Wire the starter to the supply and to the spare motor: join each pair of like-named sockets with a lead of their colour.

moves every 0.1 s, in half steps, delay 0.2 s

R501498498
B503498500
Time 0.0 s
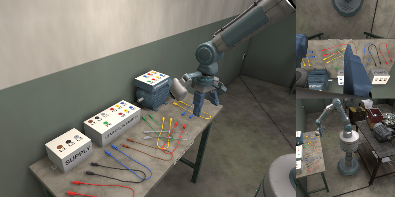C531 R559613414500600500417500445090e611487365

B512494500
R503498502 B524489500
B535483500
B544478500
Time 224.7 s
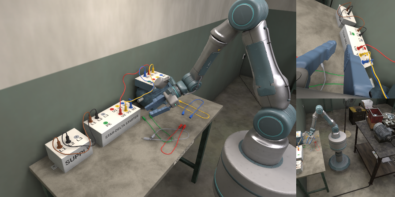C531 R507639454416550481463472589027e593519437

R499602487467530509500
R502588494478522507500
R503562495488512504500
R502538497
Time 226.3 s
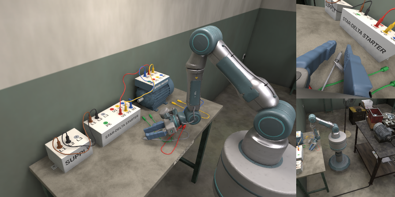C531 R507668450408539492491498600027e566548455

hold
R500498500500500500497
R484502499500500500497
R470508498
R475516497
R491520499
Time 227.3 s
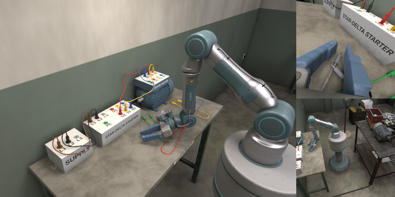C531 R502673450408540492491498600024e562553455

R517498497
R521498498
R521500498
R518502498
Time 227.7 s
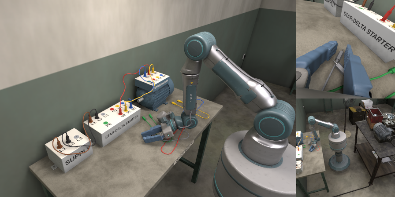C531 R504675450409540492491498600024e562555456

R511502498
hold
hold
hold
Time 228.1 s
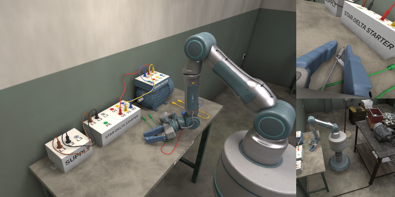C531 R506675450408539492491498600024e563556458

hold
R508502499
R511502498498500499476
hold
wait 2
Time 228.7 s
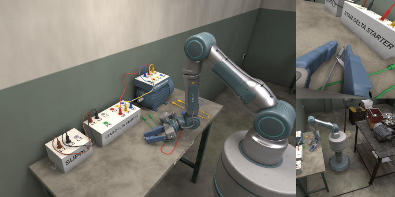C531 R507675450408538492491498600023e563556458

R503504500501500498500
hold
hold
hold
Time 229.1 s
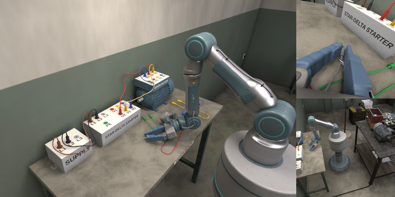C531 R507675450408538493491498600011e563556458

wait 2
R503476500502498497500
R507444500505496496500
R517410500516486491500
R532392500525476486500
R548388502533470481500
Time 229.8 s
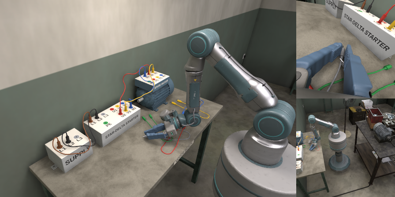C531 R508670450409540492490497599011e566549456

R558398504536468479500
R560412505536468479500
R557424506534470480500
R551436507530472482500
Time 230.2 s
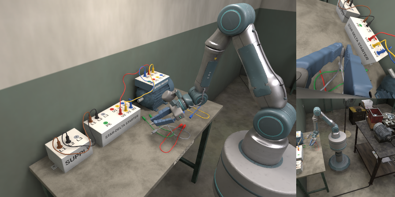C531 R517648450417554485469478592011e590522441

R547442506529474483500
R543446505527476482500
R541446504526476484500
R539448503526476484500
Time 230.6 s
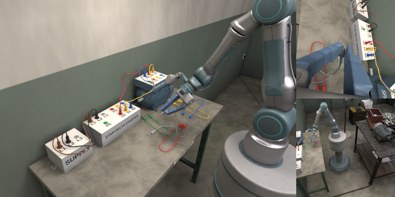C531 R528634451429568483447464577011e609511424

R538448505526476484500
R538446505526476484500
R538442505527474485500
R539438503530472482500
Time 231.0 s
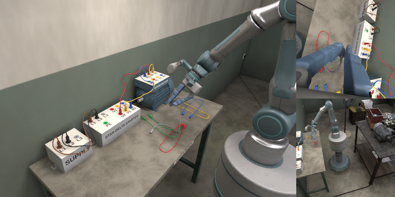C531 R536623452441579486430458558011e622507411

R539432503533472481500
R540424506534470480500
R540414506536468479500
R535406505538466477500
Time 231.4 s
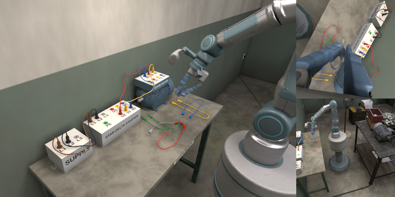C531 R545610453454588494416458534011e633506399

R531402505539464476500
R525396506539464476500
R523388506538466477500
R517380504536468479500
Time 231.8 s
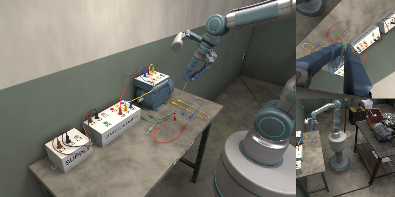C531 R552591454468594510405468500011e644507390

R513382502534470480500
R506398502526478484500
R502420501514486490500
R500446500506492495500
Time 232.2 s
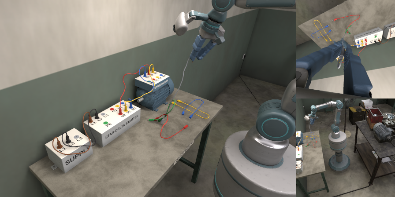C531 R556567456479593529405488471011e651509389

R501468498
hold
hold
R501498498
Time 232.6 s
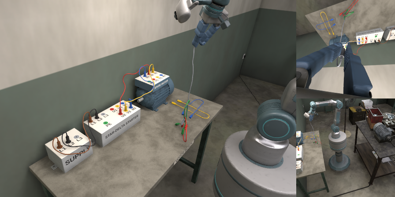C531 R556554456482592534407495464011e651509391

hold
hold
hold
hold
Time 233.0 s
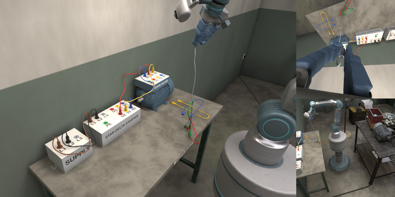C531 R556554456482592534407495464011e651509391

hold
hold
hold
hold
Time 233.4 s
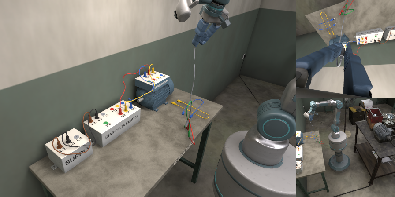C531 R556554456482592534407495464011e651509391

hold
hold
hold
hold
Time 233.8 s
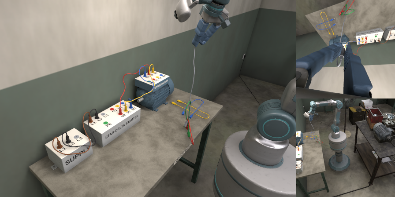C531 R556554456482592534407495464011e651509391

hold
hold
hold
hold
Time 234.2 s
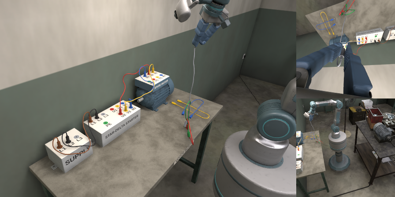C531 R556554456482592534407495464011e651509391

hold
R492500497
R481500496
R467500494
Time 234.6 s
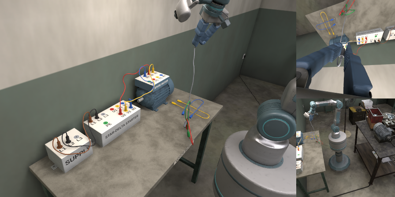C531 R556554456482592534407495464011e651509391

R459500493
R449500493
R441500493
R438502491
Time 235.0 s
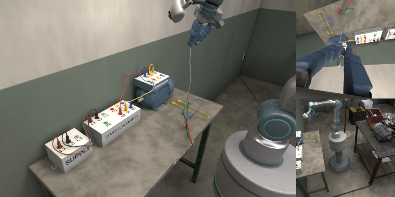C531 R550554455482592534407495464011e646507394

R438500491
R440498492
R440500492500500503500
R442500492
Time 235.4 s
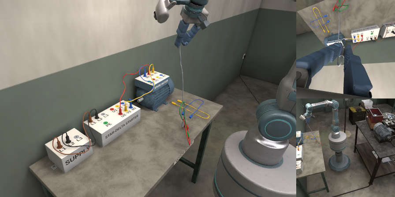C531 R536555454482592534407495464011e636506399

R446502489
R450510477500498500500
R449522462501494498500
R433534446500490497500
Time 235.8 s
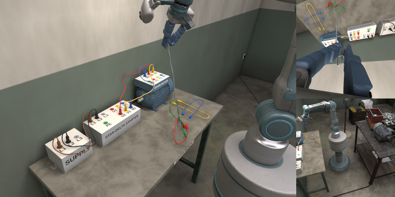C531 R523555453482592534407495464011e625506403

R415546436499488494500
R404556435497488493500
R401558439497490493500
R403560447498494496500
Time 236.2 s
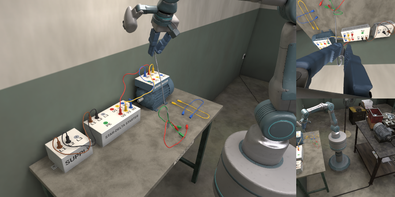C531 R508563443483593533409498459011e612507405

R402562456
R400566465500498500500
R400568469502500501500
R399572474500502503500
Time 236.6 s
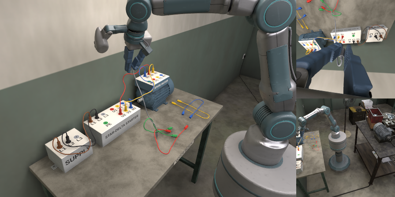C531 R486576431486594532411501455011e590514404

R401574477501504506500
R404578484501504506500
R404580487500504507500
R406584491500506507500
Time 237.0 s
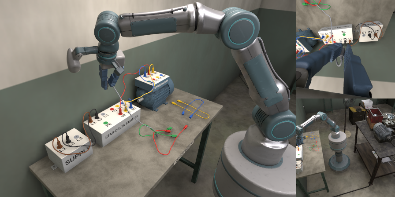C531 R464592426486593533410502456011e568527403

R411588494501506508500
R417596496501506508500
R426600497500506510500
R440608499500504507500
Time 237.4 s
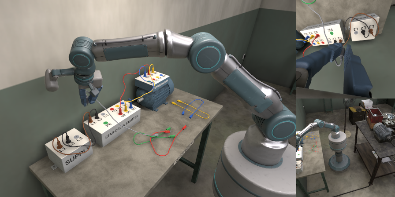C531 R443611423484593534408499460011e548547402

R453610501501504506500
R472600502
R487580501
R500550500
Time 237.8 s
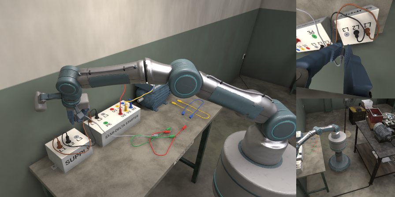C531 R429634423482592534407495464011e536569401

R503528500
R504510501
hold
hold
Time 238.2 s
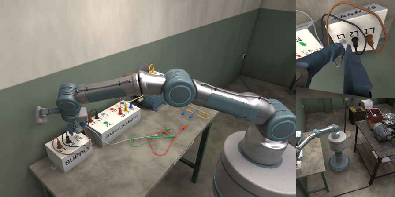C531 R426648423481592535407495464011e533576401

hold
hold
hold
hold
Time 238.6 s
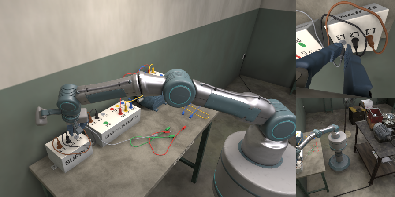C531 R427648423481592535407494464011e533576401

R507494500
hold
hold
hold
R507502500501500498500
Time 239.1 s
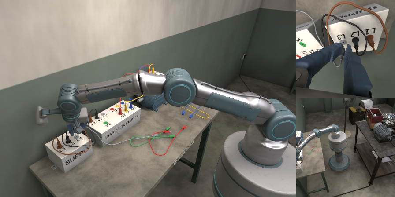C531 R427648423481592535407494464011e533575401

R509504501502500497500
R507508500
R506508499
R506506499
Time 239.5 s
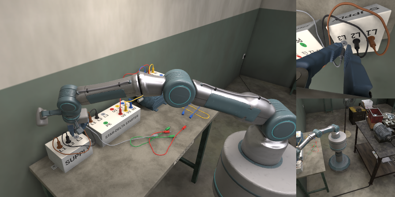C531 R427649423483592536407496464011e533576401

R506506499
R504508501
R503510500
R503510500
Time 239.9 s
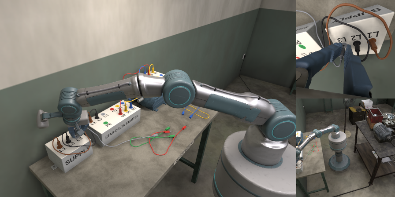C531 R428651423483592536407496464011e533576401

R506514499
R506510499
R507508500
hold
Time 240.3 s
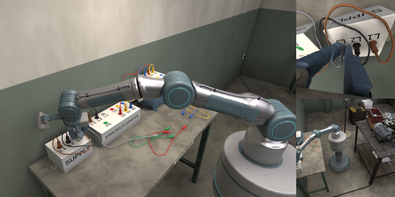C531 R427654423482592536407496464011e533577401

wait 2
R506502502
R506498502498502499510
R507498500500502500508
R507498500500500500500
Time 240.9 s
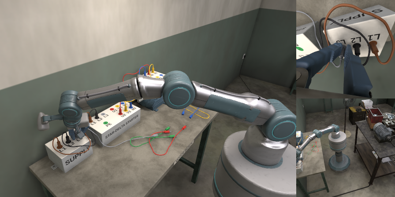C531 R427654423482592536407496464011e533577401

hold
R503496502
R500492510502500497500
R497488518502500494500
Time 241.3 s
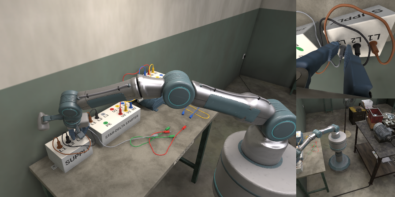C531 R427654423482592536407496464019e533577401

R498490520
R500494517502500497500
hold
hold
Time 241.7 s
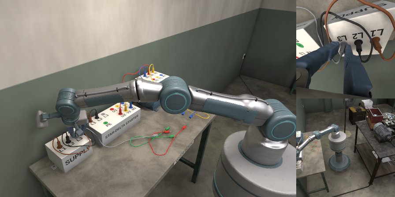C531 R426653426485592536407499464019e531584402

R506496502
R506496502500500500481
hold
R509498501
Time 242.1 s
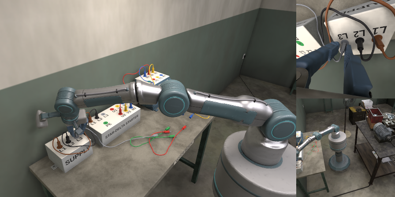C531 R426652427486592537407500464019e530587403

hold
hold
hold
hold
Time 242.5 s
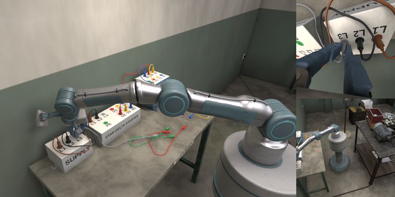C531 R426653427486592537407500464013e530586403

hold
R507498500502502501500
R507502500502500504500
R507508500
R507516500
R508524499
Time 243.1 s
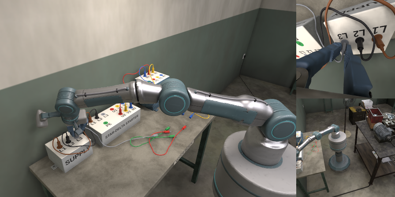C531 R426653427484591538407499464013e531584403

R508530499
R508524499
R508522499
R507512500
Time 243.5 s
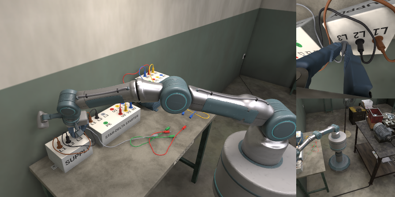C531 R426654427483591538407498464013e531583402

R507502500
R507498500
R507494500
R507492500
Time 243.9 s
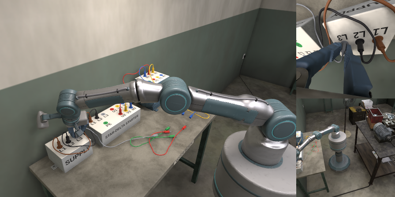C531 R426654427484591538407498464013e531584402

hold
hold
R507492500500500500510
R507492500500500500506
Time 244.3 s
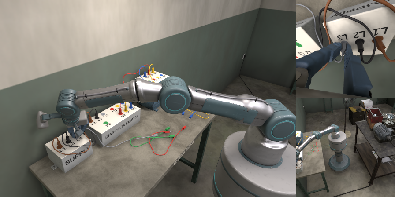C531 R426654427484591538407498464013e531583402

hold
hold
R507492500
R506488499
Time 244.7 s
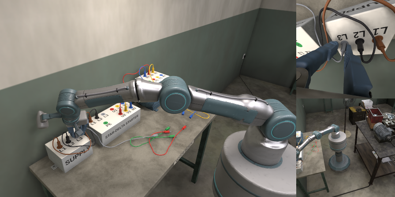C531 R426654427484591537407498464019e531583403

R506476495
R508462491
R509448487
R510436485
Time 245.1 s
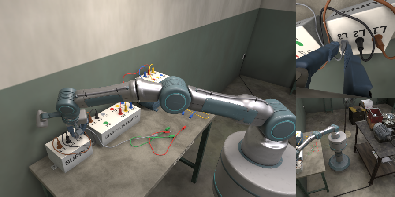C531 R426652427484591538407499464019e531583402

R520432489501500498500
R534436497502500497500
R563450507505494489500
R594464522510486475500
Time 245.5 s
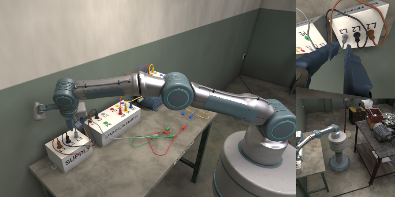C531 R427640424484591538407499464019e533577401

R615472534512478465508
R622482538512474462500
R622488541513472460500
R621492543514470459500
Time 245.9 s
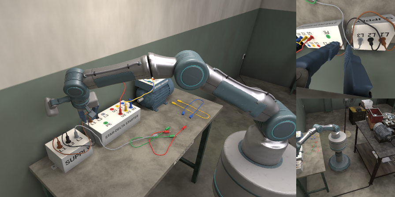C531 R445632428494590542412515455019e542556402

R621496543512468458500
R621498543511466456500
R618498543509466455500
R614502543508466454500
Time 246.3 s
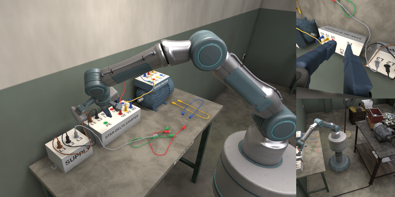C531 R470631437509586551433543440027e553541403

R611504540506466453500
R609506539504466452500
R606506540503466453500
R606508540502468452500
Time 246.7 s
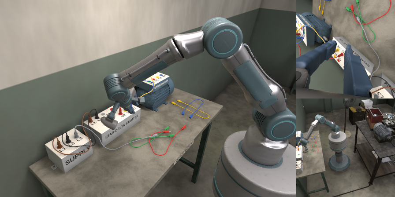C531 R494631446521578559468563429027e562532404

R605512539500470451500
R605516539498470450500
R605518539497472449500
R605520539494474449500
